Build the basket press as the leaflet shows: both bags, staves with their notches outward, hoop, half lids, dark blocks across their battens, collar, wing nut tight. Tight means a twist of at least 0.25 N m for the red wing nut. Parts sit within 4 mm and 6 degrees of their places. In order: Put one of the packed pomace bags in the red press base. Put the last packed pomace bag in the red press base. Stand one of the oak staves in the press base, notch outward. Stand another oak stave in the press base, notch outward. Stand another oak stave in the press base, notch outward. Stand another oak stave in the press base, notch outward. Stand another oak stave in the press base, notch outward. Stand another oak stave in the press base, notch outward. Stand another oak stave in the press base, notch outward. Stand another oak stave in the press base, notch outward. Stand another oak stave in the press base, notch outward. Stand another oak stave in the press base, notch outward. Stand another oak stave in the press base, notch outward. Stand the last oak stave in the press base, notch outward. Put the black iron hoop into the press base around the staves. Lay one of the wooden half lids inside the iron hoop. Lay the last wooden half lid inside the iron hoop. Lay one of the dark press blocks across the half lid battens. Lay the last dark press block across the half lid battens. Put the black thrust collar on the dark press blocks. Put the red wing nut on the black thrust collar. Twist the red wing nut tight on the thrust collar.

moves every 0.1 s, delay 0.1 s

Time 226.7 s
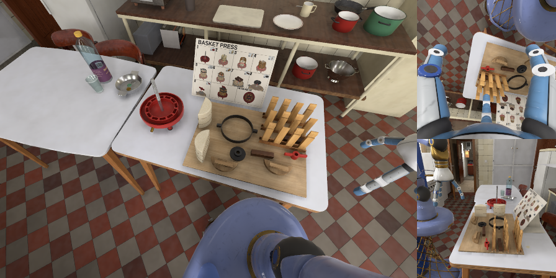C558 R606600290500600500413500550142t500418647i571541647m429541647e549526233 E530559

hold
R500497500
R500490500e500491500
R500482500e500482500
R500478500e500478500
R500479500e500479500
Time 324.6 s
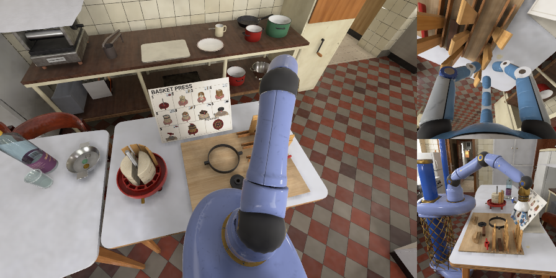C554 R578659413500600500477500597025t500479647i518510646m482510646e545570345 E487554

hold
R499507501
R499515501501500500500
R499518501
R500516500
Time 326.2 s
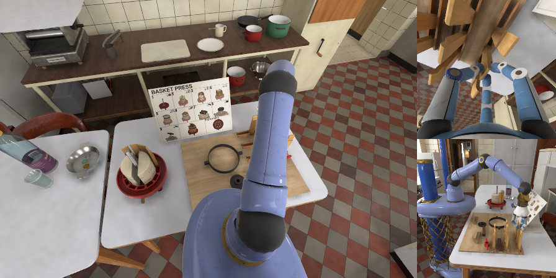C554 R577667414500600501477499597014t500486647i514508647m487508647e546573346 E487554

Rt500510495i491494495m509494494
Rt500515493i485491491m514491491
Rt500516492i484490490m514489490
Ri490490493m510489492
Ri492490494m508489493
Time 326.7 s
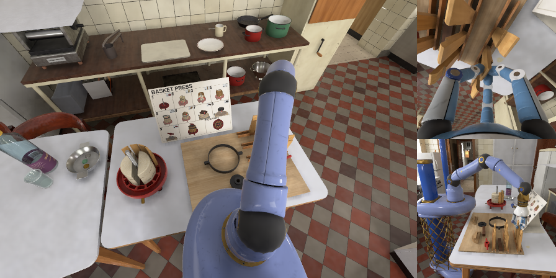C554 R577667414500600500477500597005t500487646i507507644m494507644e546573346 E487554

Rt500514493i493490495m508488493
hold
R500497500
R500485501t500515492i494489494m507488493
R500469501e495489495
R500454500
R500443500i495489495m506487494
R499439499
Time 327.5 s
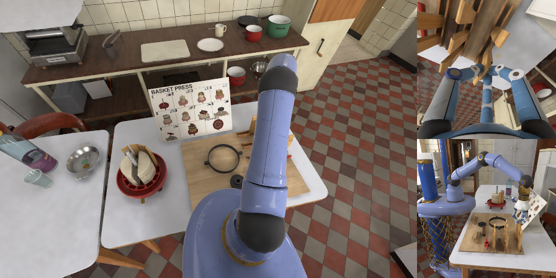C554 R577655414500600501477499597005t500487647i507506644m494506644e544568343 E487554

R496439498
R484444494499497500500i489492492m512491491
R470453489499495499500
R455469484499493499500
R446483480499491500500
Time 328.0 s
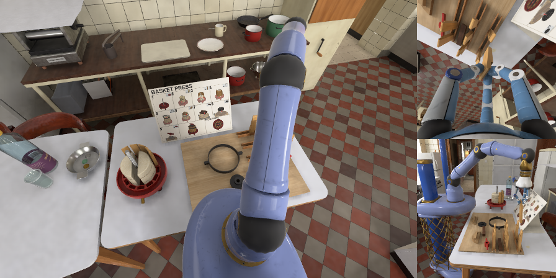C554 R570624411501600501473499596005t500487647i506507644m494507644e540556335 E487554

R442490478499490500500
R441492477499490500500
R441493478499490500500i490491493m510490492
R441494479499490500500
R441494478498490500500
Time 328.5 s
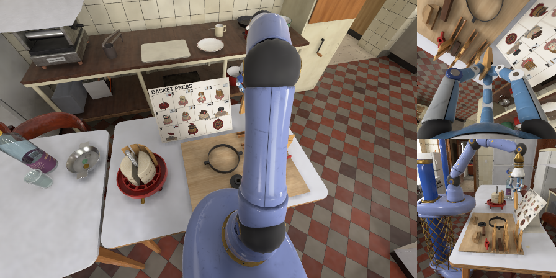C554 R539617399501600501456500590005t500487647i506507644m494507644e526542320 E487554

R441494478498490500500
R442494478499491500500
R441494478499491500500
R441494478499490500500
R442494479499490500500
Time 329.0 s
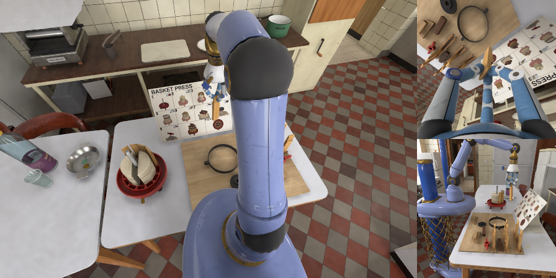C554 R506614387503600500441502580005t500487647i506507644m494507644e518537309 E487554

R443494478499490500500
R441494478499490500500
R442494478499491500500e480504496
R442495478499491500500e478506497
R441494478499490500500
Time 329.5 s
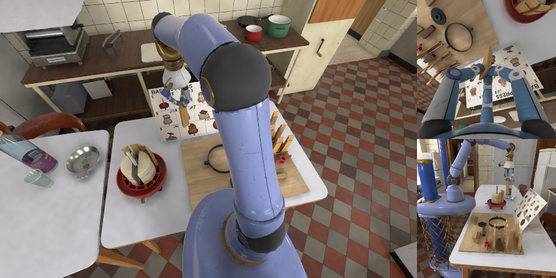C554 R473611375504600499427504568005t500487647i506507644m494507644e509537305 E487554

R443494479499490500500i491490493m510489492
R442495479499490501500
R442495478499491501500
R442494478499491500500
R442495478500490500500
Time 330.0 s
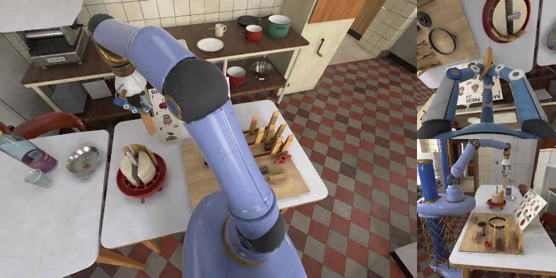C554 R441608363505600498415505553005t500487647i506506644m494506644e495543306 E487554

R442497479500490501500
R443500479499491501500
R451513482499492501500
R461529486499493500500
R476545492
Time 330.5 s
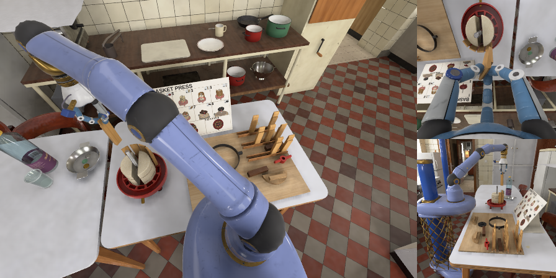C554 R410608351506600498407506537005t500487647i506506644m494506644e474562309 E487554

R489556496500498501500
R498557499
R501552500
R504543500
R506533499
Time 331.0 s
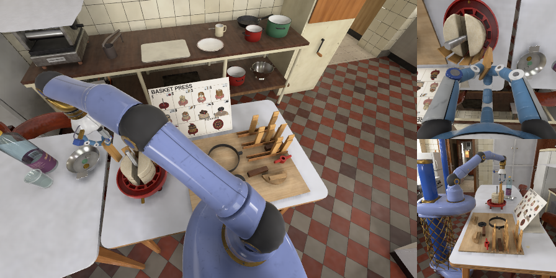C554 R403637348506600498406506533005t500487647i506506644m494506644e469568309 E487554

R505521499m509488492
R502513500
R500507500
R500503500i490492493m511491492
hold
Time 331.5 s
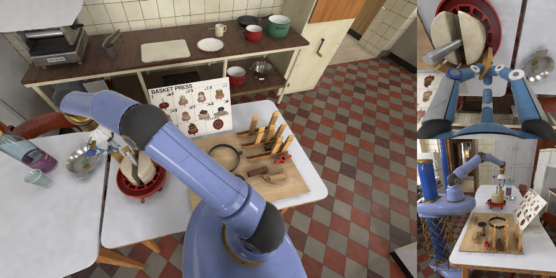C554 R404649348506600498406506533004t500487647i506506644m494506644e469568310 E487554

hold
hold
R501501500
R502503501499500500500
R502504501
R502505501499500499500
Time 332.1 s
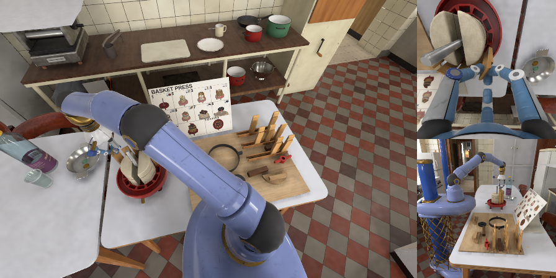C554 R405650348505600497406506533005t500487647i506507644m494507644e469568310 E487554

R502505500499500499500
R501505500
R500504500
R500504500
R500505500
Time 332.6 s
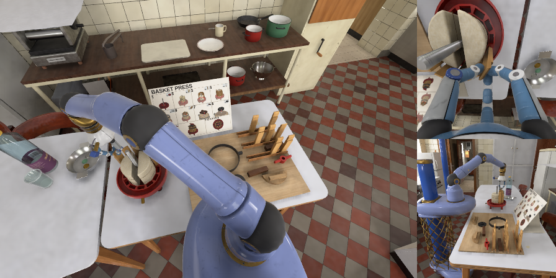C554 R405652348506600496406507533005t500487647i506507644m494507644e469570311 E487554

R501505500
R501505500
R500504500
R500504500
R500505500
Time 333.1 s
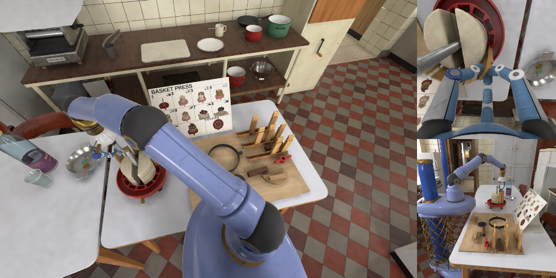C554 R405655348506600496406507533005t500487647i506507644m494507644e469570311 E487554

R500505500
R500505500
R500504500
hold
hold
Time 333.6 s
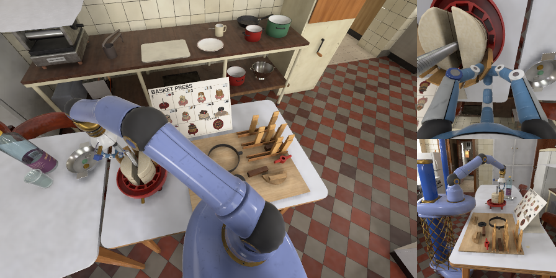C554 R405658349506600496406507533004t500487646i506507644m494507644e468571312 E487554

R500500500
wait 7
Rt500510495i494493495m507493495
Rt500503499i499498499m501498499
Rt500499500i502500500m498500500
R500500500t500499500i502501500m498501500
Rt500499499i502501500m498501500
Rt500498499i503501500m497501500
Rt500497499i503502500m496502500
Rt500497500m497501500
Ri502501501m497501501
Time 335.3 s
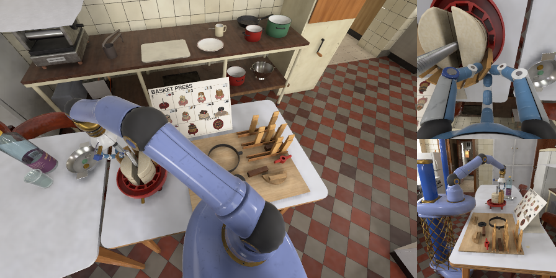C554 R405658348506600496406507533014t500482646i510509644m490509644e468571312 E487554

Ri504500502m496500502
Ri504500502m496500502
Ri504500502m496500501
hold
R500496500
R500484500
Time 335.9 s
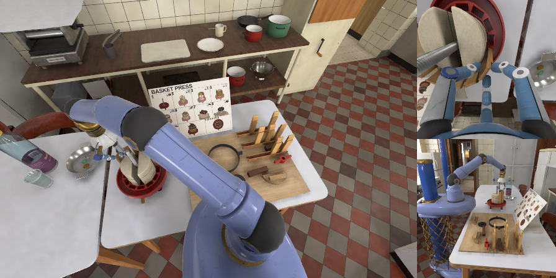C554 R405658348506600496406507533021t500481646i515509646m484509646e468571312 E487554

R502471500
R507460501500501500500
R514455504500502500500t500498500i502501500m498501500
R525463507500504500500
R536476510500506499500i502501500
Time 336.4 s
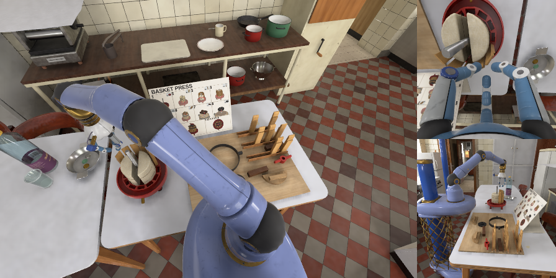C554 R408641349506600497406507534022t500481646i516510646m484510646e473563310 E487554

R547490512500507499500
R554500513500508500500
R558504515501509500500
R559506516501509499500
R560507515500509499500
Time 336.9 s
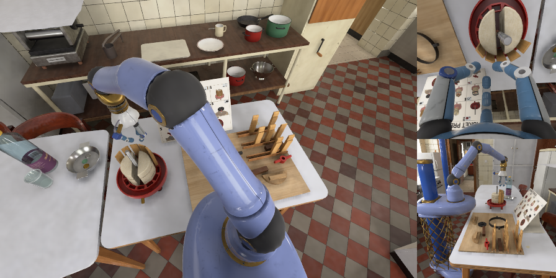C554 R435636356505600497412505547025t500479646i518511646m482510646e490547308 E487554

R560507515500508500500
R560507515501509500500
R559506515501509499500
R559506515500509499500
R559507516500509499500
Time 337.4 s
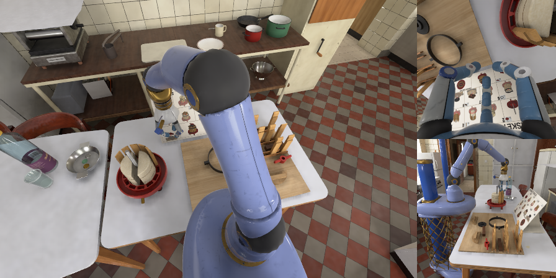C554 R468640364504600498421504562026t500479646i518511646m482510646e505539307 E487554

R560507516501509500500
R559507515501509500500
R559507515501509499500
R559507515501509499500
R559507515501509500500e513503510
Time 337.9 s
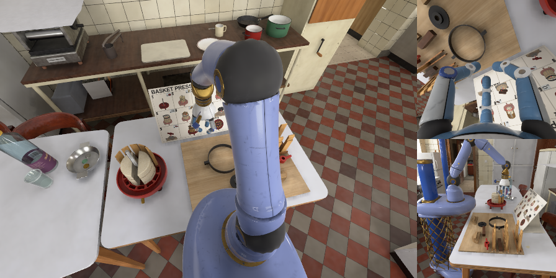C554 R501644373503600498434503575026t500479646i518511646m482510646e516537309 E487554

R559507515501508500500
R559507515501509500500
R559507515501509500500
R559507515500509500500
R559507516501509500500
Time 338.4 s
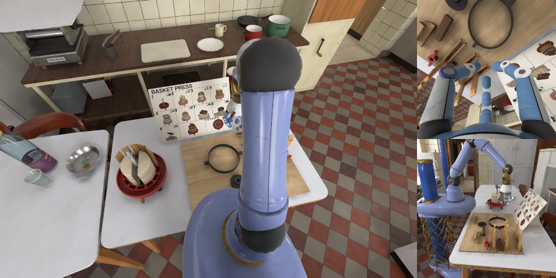C554 R534649381501600499447502585026t500479646i518511646m482510646e525540316 E487554

R559508515501509499500
R559507514501509499500
R559507515501509500500
R560508515501509500500
R559508515501509500500
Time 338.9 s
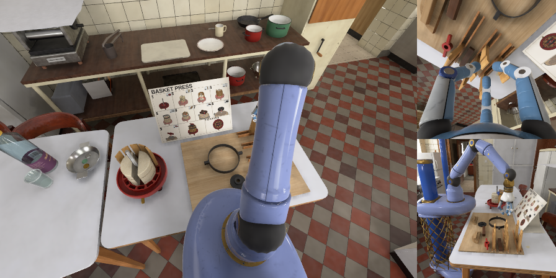C554 R567652390501600499463501593026t500479646i518511646m482510646e538548328 E487554

R555507514501508500500
R547506512501507500500
R534505509501505500500
R517506505
R504508501501501499500
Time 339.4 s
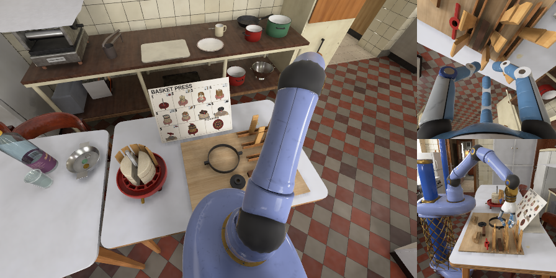C554 R595656397499600499476501597026t500479646i518511646m482510646e553561336 E487554

R499506500
R499503500
R500502500
hold
hold
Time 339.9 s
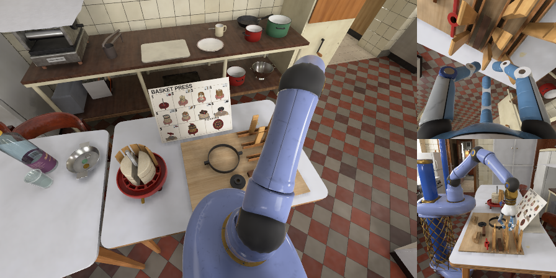C554 R596659397500600500477500597026t500479646i518511646m482510646e554562337 E487554

R500501500
R500508501
R500515502
R500518501e500509507
R500517500e499508506
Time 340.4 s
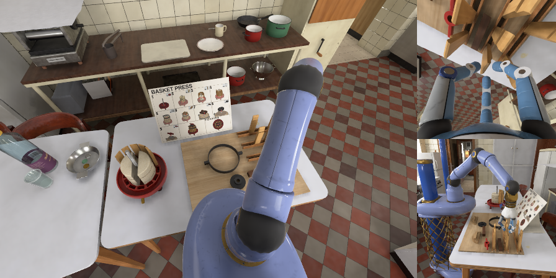C554 R596664398500600500477500597026t500479646i518511646m482510646e554564338 E487554

R500510500501500500500
hold
hold
Rt500502500i498499500m501499500
Rt500505500i496497500m503498500
hold
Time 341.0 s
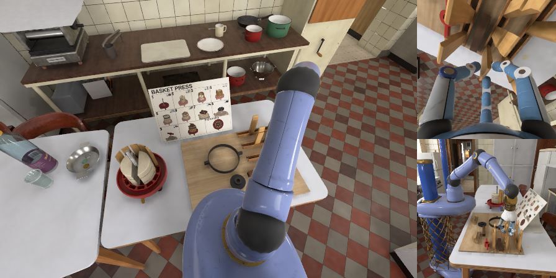C554 R596668398500600500477500597025t500480646i518510646m482510646e555566340 E487554

Rt500505500i496497500m503498500
Rt500505500i496498500m503498500
Rt500505500i495498500m503498500
Rt500501499i498499499m501500500
Rt500506496i493495495m507496496
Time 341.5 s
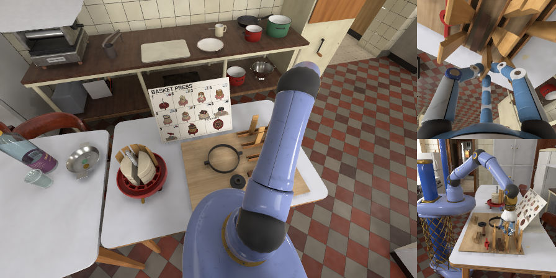C554 R596668398500600500477500597014t500486647i512508647m486508647e554566340 E487554

Rt500511494i488491492m513492492
Rt500514493i486490490m516489490
Ri489490492m510491493
Rt500515492m506491495
Ri492490494m505491496
Rt500514493i493489494
hold
R500497500
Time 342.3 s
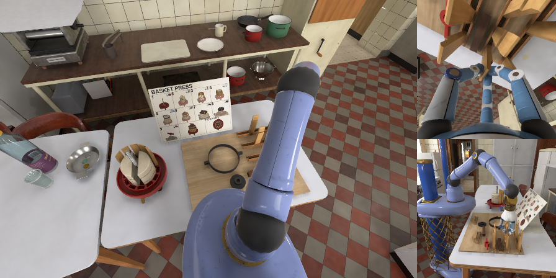C554 R596668398500600500477500597005t500487646i506506644m493506643e554566340 E487554

R500485500i494488494m504490496
R500471500
R500456500
R500445500
R499440500t500515492i495488495m503490496
